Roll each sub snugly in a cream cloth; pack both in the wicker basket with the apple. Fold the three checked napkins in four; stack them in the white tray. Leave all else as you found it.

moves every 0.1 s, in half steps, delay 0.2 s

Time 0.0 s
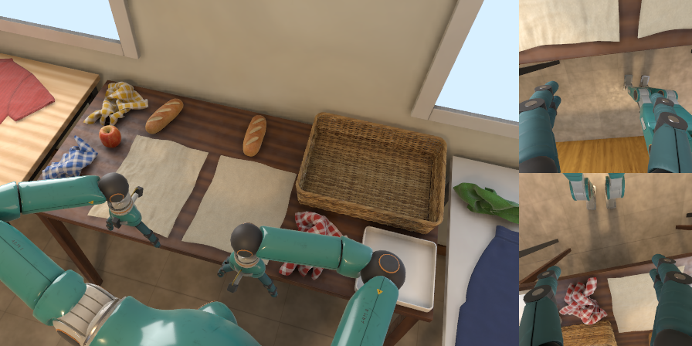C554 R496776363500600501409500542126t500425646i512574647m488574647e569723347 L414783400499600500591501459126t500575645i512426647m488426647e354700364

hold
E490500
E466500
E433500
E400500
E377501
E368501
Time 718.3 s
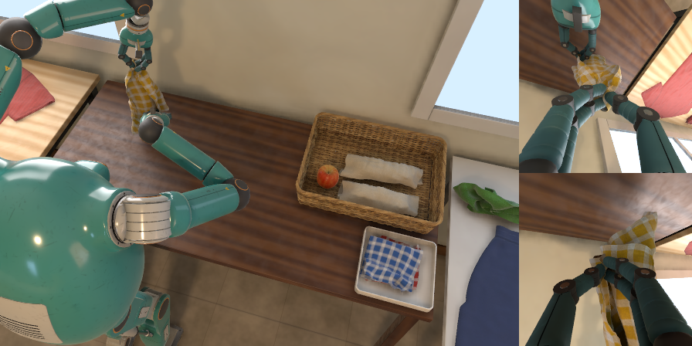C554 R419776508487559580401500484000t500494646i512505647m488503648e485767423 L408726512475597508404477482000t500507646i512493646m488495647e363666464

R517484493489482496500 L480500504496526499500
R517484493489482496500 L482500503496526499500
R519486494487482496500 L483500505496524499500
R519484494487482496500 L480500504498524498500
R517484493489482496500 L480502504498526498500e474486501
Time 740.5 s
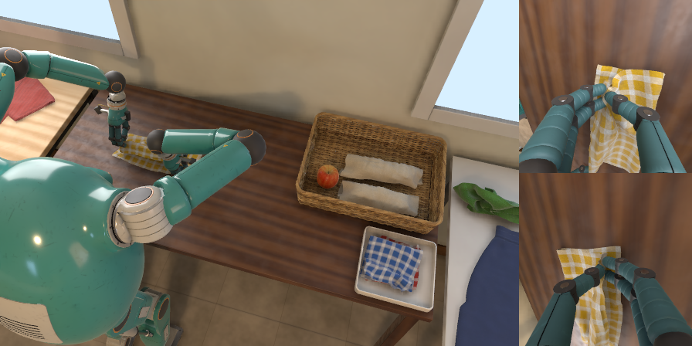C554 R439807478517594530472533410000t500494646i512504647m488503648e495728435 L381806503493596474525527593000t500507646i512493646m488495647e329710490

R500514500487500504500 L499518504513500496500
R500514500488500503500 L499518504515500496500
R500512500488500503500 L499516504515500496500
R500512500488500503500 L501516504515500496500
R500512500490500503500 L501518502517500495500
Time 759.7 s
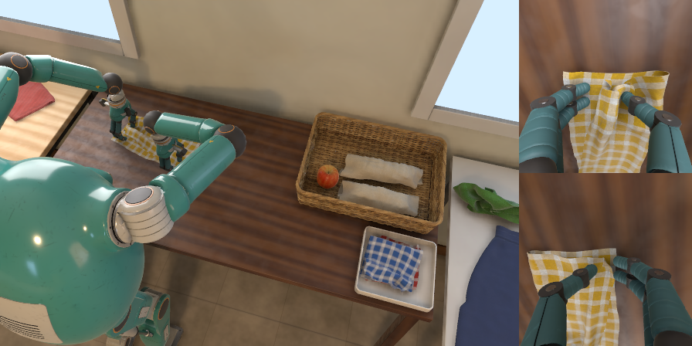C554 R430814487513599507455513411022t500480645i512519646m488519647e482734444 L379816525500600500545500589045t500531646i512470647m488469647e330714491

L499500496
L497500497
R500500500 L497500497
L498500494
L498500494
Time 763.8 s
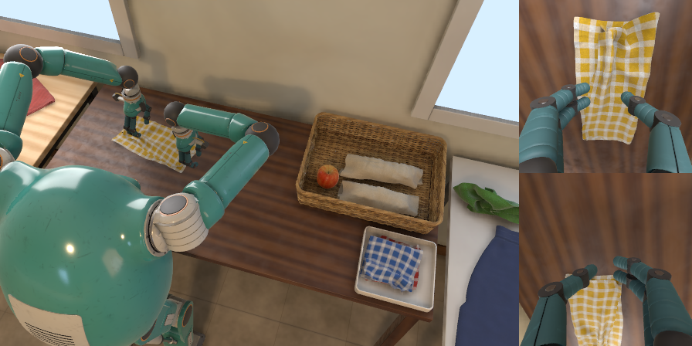C554 R451799481513599507456512411022t500480645i512519646m488519647e505726439 L399801516500600500544500590044t500531646i512470647m488470647e346701483

B500485501
B500492500
hold
hold
hold
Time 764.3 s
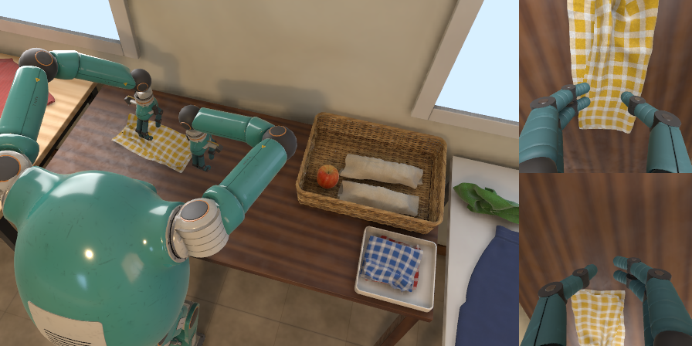C554 R461799478513599507457512411022t500480645i512519646m488519647e515726436 L408801513499600500544500590044t500531646i512470647m488470647e355701480

hold
hold
hold
Re497478505
Re492458508
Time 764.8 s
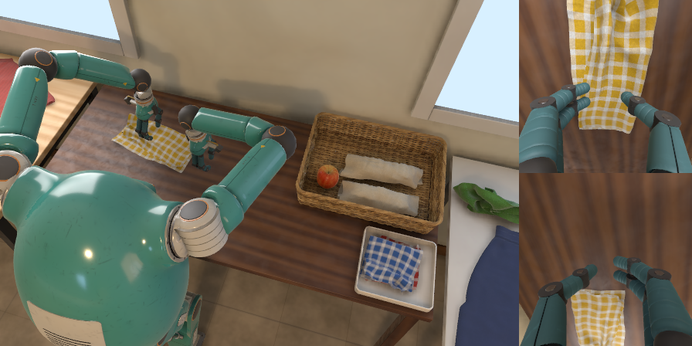C554 R460799478513599507456512411022t500480645i512519646m488519647e515726436 L408801513500600500544500590044t500531646i512470647m488470647e355701480

Re490450509
Re488452509
R501502498498504501500t500493500i500507500m500507500e489462507 L502502501500502500500t500498499i500502499m500502499
R499500496499510502500e495480504 L505498505500508500500t500491498i500506499m500507499
R496498495501518504500 L508496508500518500500t500498500i500501500m500502500
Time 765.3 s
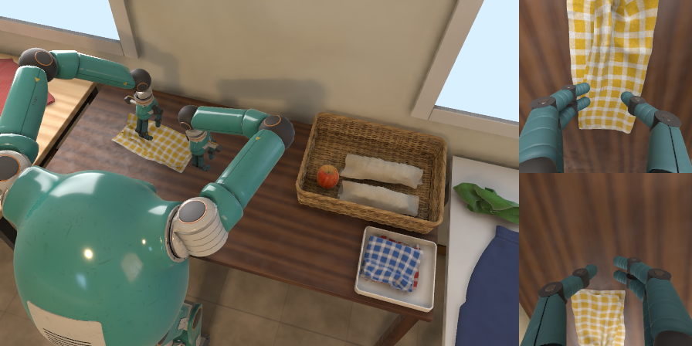C554 R460799479513599508456513411022t500480645i512519646m488519647e513716438 L408801513500600500544500590044t500531646i512470647m488470647e355701480

R494500493499526504500 L513500511500526500500t500491498i500506499m500507499
R492500494500530506500 L516498514500530500500t500501501i500501501m500500501
R489500497500532506500 L518498514500530500500
R487500497500532506500 L518498512500530500500
R485500500500532506500 L520498511500530500500m500499500
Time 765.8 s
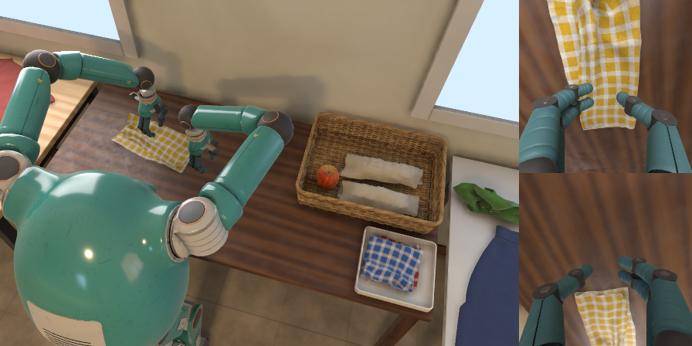C554 R459799477511599505440510420036t500473645i512526646m488526647e512714439 L411800515500600500559500581031t500524644i512475646m488476646e357704480

R485502500500534506500 L520500511500530500500
R484502500500534506500 L522500511500532500500
R482502503500532506500 L519500509500532500500
R481500505500532506500 L521500509500530500500
R481500505500532506500e489502505 L521500507500530500500
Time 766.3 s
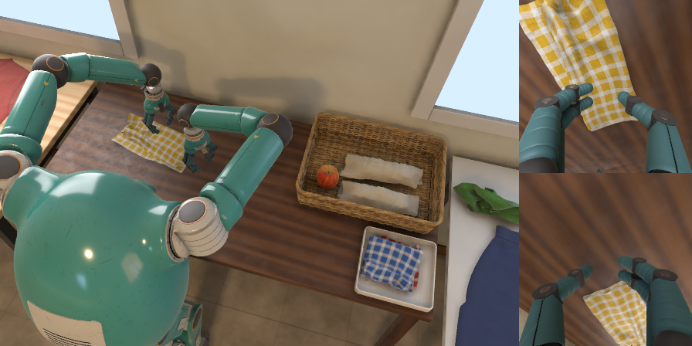C554 R455799477506600502418506442036t500473645i512526646m488526647e512717439 L416800518500600500580500561036t500527646i512474647m488474647e362707481

R481500505500532506500 L521500507500530500500
R479500506499532504500 L522500506499532498500
R477504506499532504500 L522502504500532500500
R474504509501534502500 L524502504500532500500
R470504512500532500500 L526502503500534500500
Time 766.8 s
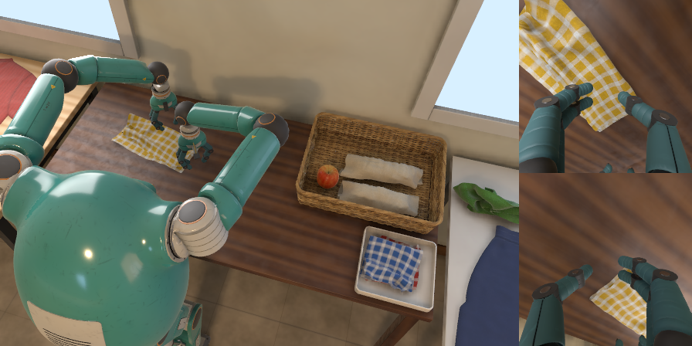C554 R449799478501600500405501469036t500473645i512526646m488526647e509718440 L421800520500600500594500535036t500527646i512474647m488474647e367711480

R467504517500532500500 L526506503500534500500
R464506520500532500500 L526508503500532500500
R462508521500532500500 L528510503500532500500
R463510523500532500500e459506515 L529510500502534499500
R463512523502532499500 L527512499502534499500
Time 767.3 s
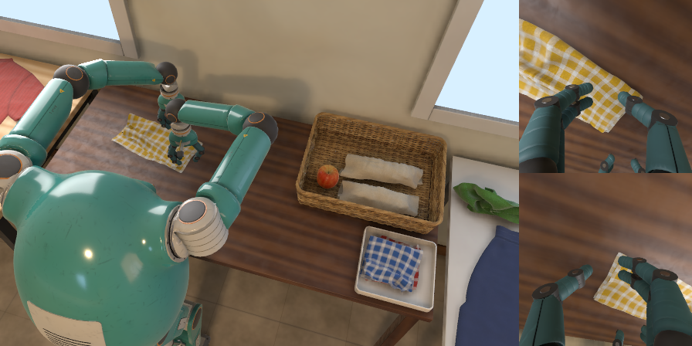C554 R442800481500600500400500496036t500473645i512526646m488526647e502721444 L427801521500600500600500508036t500527646i512474647m488474647e373715479

R461512525502532499500 L525512500500532500500
R462518529501532502500 L524518496500532500500
R465528532501530502500 L521526492500534500500
R469534531502524501500 L516530491501530502500
R476534527503518503500e462520504 L511522493501518502500
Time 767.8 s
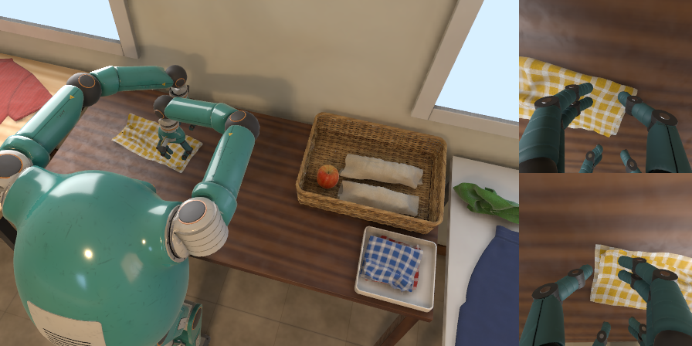C554 R431804488500600500404500529036t500473645i512526646m488526647e490724448 L435805521500600500597500475036t500527646i512474647m488474647e381720477

R485526521503512503500e472508503 L503510497
hold
hold
R500500500500500500500
R500500500
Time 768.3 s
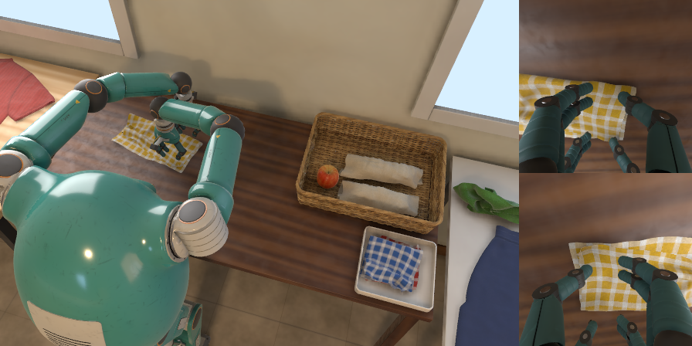C554 R425811495498600501410498543036t500473645i512526646m488526647e481729449 L437809520499600500592501461036t500527646i512474647m488474647e384724476

hold
hold
hold
Le506486500
Le512478499
Le515476496
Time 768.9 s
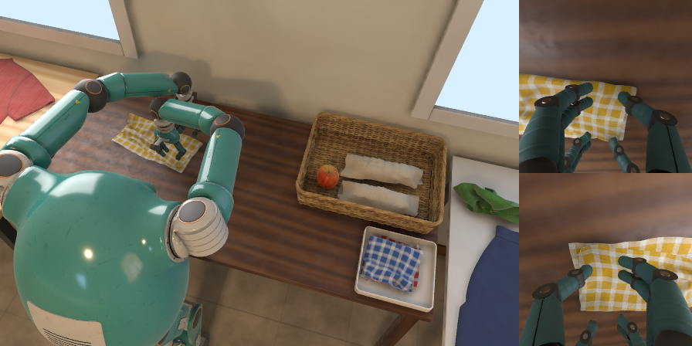C554 R425811495498600501410498543036t500473645i512526646m488526647e481729449 L437809520499600500592501461036t500527646i512474647m488474647e384724476

Le515478494
Le517480493
Le517482493
R499502498 L501502498500502500500
R501504498502500499500 L503506495501504502500
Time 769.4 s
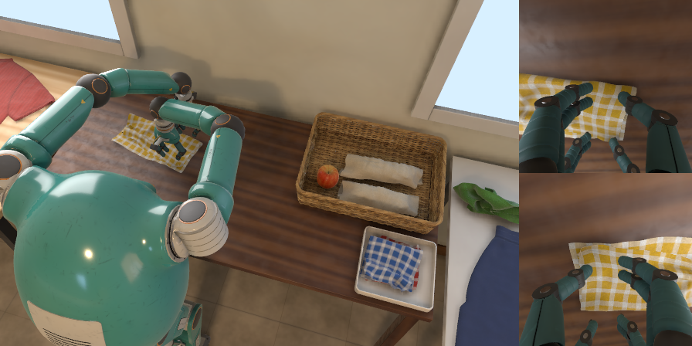C554 R425811495498600501410498543036t500473645i512526646m488526647e481729449 L437809520499600500592501461036t500527646i512474647m488474647e388718475

R503508495 L506510492501506502500
R504510491504500499500 L510514491502506499500
R506510490 L511516489502504499500
R506508490 L511516487
R507508494 L509516489
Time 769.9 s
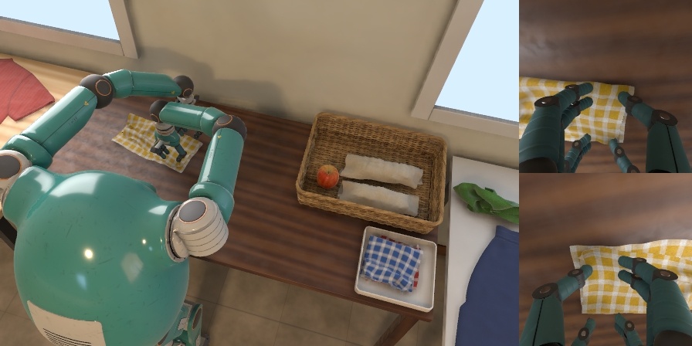C554 R426813493499600503410497543036t500473645i512526646m488526647e482729449 L439812518498600501590502457036t500527646i512474647m488474647e390718474

R505510495 L506516492
R503512497 L503518495
R501514498 L501516498
R500512500 L500512500
R498508501 L500506500
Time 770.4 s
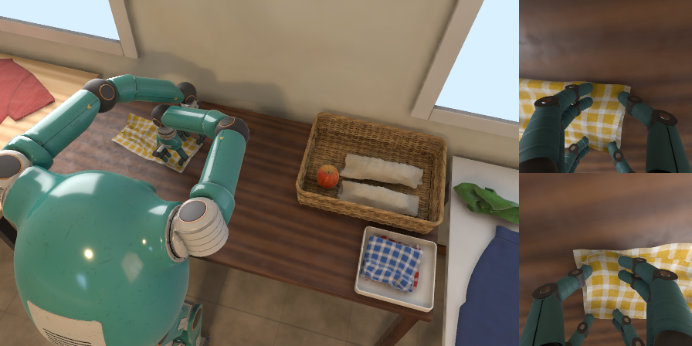C554 R427815492499600503410497543036t500473645i512526646m488526647e484730448 L441816516498600502590502457036t500527646i512474647m488474647e392721473

R498506501 L500506500
Lt500501500
R500506500500500500500
Rt500501501
Ri500499501m500498500 Lt500500501i500503500m500502500
Rt500504501i500496501m500495500 L498504501t500496501i500506500m500506500
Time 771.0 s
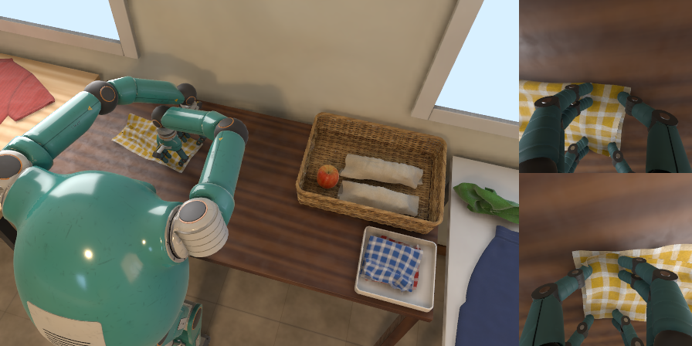C554 R427816492499600503410498543036t500473645i512526646m488526647e483731448 L441817516499600502590502457035t500526645i512474647m488474647e392722473

R496506501t500505500 L496504501
Rt500505500i500495500m500495500 Lt500495500i500506500m500506500
R496506501t500506500i500494500m500495500 L495504504t500494500i500506500m500506500
R497506503t500505500i500494500m500495500 L493504504i500506500m500506500
R497506503t500505500m500495500 L493504504t500495500i500506500m500506500
Rt500505500i500495500m500495500 L492504502t500495500i500506500m500506500
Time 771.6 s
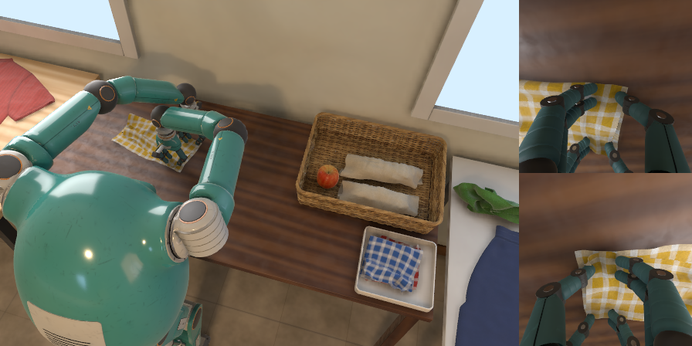C554 R426816492499600503410498543026t500477646i512521647m488520647e483731448 L441817516499600502590502457024t500521646i512481647m488481647e392722473

R498506501t500505500i500495500m500495500 L494504502t500495500i500506500m500506500
R496506501t500505500i500495500m500495500 L495504504t500495500i500506499m500506499
R496506501t500505500i500495500m500495500 L495504504t500495500i500507499m500506499
R496506501t500504500i500495500m500495500 L494506502t500497500i500506499m500506499
Rt500504500i500495500m500495500 L494506502t500500499i500506500m500506500
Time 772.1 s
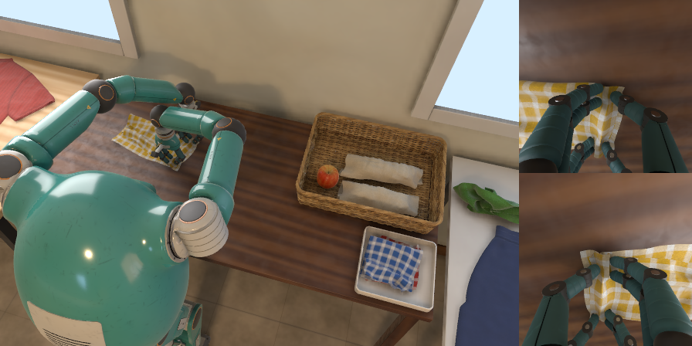C554 R426816492499600504410498543012t500484645i512514647m488513647e482731448 L440817516499600502590502457010t500515646i512489647m488488647e391722473

R496506501t500504500i500495500m500494500 Lt500502500i500505500m500505500
R496506501t500500501i500495500m500494499 L494504502t500501500i500505500m500506500
Rt500500499i500495500m500493499 L496504501i500505499m500506499
Ri500494500m500493499 Li500501499m500502499
Ri500495500m500494500 Lt500495498i500503498m500503498
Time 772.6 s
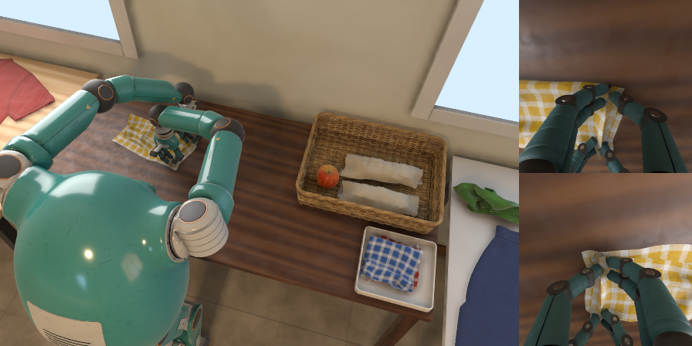C554 R425816493499600504410498543004t500487646i512509647m488508648e481732448 L439817517498600502590502457002t500515645i512497647m488494647e390722474

Rt500501500i500495500m500495499 Lt500492497i500504498m500505497
R502506499t500502499i500499499m500497498
Rt500506498i500497498m500495497
Rt500509497i500496498m500494497
hold
R500502500 L498500501
R498498501 L498496501
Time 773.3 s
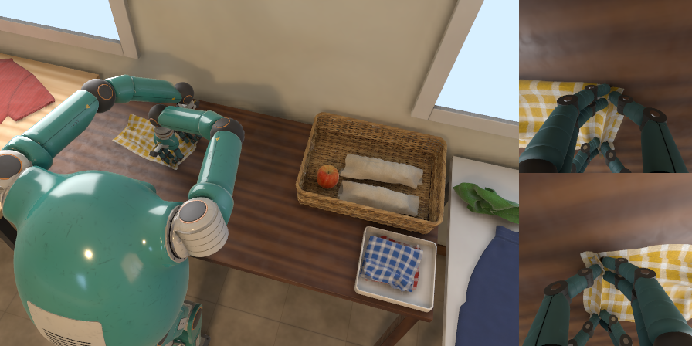C554 R425816493499600504410497543000t500486645i512503646m488503647e481732448 L439817517498600502590502457000t500514645i512499646m488497646e390722474

R498492501 L497490503
R496484501 L497484503
R496478501i500496498 L496478501
R494474502 L496474501
R494472502e497476503 L495472504
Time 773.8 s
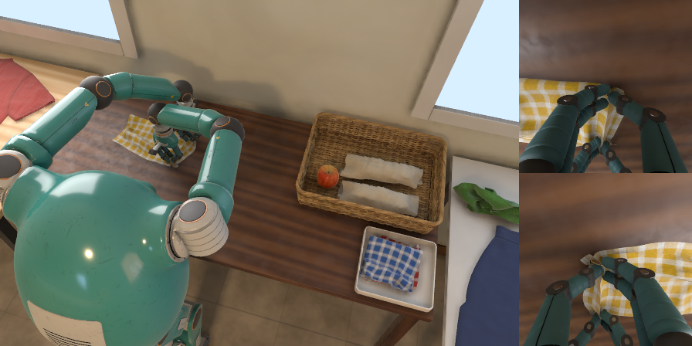C554 R424814493499600504410498543000t500488645i512502646m488502646e481731449 L438814517498600502590502457000t500512645i512499646m488497646e389720474

R494470502 L495470504
R495470504 L494470502
R494474502 L494474500
R498484501 L497484503
hold
